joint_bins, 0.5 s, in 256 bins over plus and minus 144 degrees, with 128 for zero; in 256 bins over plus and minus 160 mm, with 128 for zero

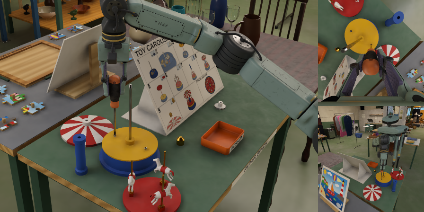R joints -3 114 -84 46 -76 111 -80, 781 295 227, -1 0 -100, 73 68 0, 31. Torso joints 619. Base. Camera -20 1034 835, 55 -65 -52, -74 -67 4

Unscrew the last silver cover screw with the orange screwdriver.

127 128 130 126 126 129 83 46 128 128 128 128
